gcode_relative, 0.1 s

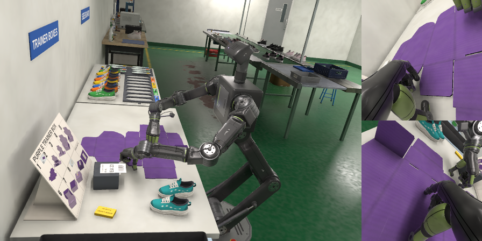R 451 -15 10, 1 5 -100, 10 99 5, 80, tips 15 -21 117, 15 105 124, 6 43 74, -10 40 66, -22 39 59. L 595 189 3, 10 -18 -98, -51 84 -21, 28, tips 16 -17 107, 16 -77 107, 6 -44 74, -10 -40 66, -21 -39 59. Base. Camera 637 1528 839, -19 -90 -39, -98 15 12

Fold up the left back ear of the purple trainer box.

T1 G91 G1 X0.0 Y0.0 Z0.0 A0.0 B0.0 C0.0 S65.1
T2 G91 G1 X0.3 Y-4.1 Z0.1 A0.0 B0.0 C0.0 S28.3
